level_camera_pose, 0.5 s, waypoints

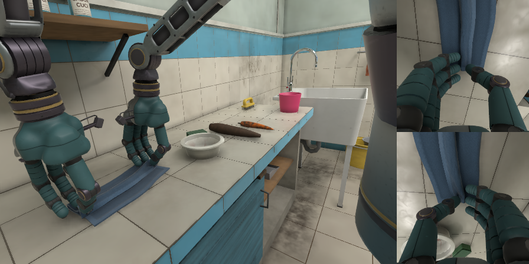R -206 302 673, -14 99 7, -85 -15 50, 13, tips 0 -22 232, 37 20 235, 0 20 234, -37 20 235. L -327 300 429, 0 99 12, 86 6 -50, 14, tips 0 22 232, 37 -20 234, 0 -20 234, -37 -20 235. Camera 343, -3 31 95, 100 8 0
R449576418486599507415485550013t500500500i500500500m500500500r500500500 L418575357500599512586506450014t500500500i500500500m500500500r500500500

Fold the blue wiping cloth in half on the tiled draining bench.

R448576418486599506415485550013i500501500 L417575359500600510586505450014r500500499
